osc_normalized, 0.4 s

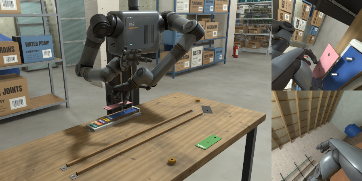R 473 -231 365, 86 51 6, 45 -81 36, 96, tips 17 -13 122, 29 106 123, 6 107 125, -18 107 121. L 204 -226 77, 7 -54 -84, 97 25 -8, 27, tips 17 -17 108, 27 -75 109, 6 -45 63, -14 -43 56. Base. Camera 1305 -817 525, -80 52 -28, 55 83 -2

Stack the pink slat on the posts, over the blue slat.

[0.000, 0.000, 0.000, 0.000, 0.000, 0.000, -1.00, 0.000, 0.000, 0.000, 0.000, 0.000, 0.000, 0.000, 0.000, 0.000, 0.000, 0.000, 0.000, 0.112, 0.118, -0.064, 0.016, 0.025, 0.015, 0.76, 0.000, 0.000, 0.000, 0.000, 0.000, 0.000, 0.000, 0.000, 0.000, 0.000, 0.000, 0.000, 0.000, 0.000, 0.000]
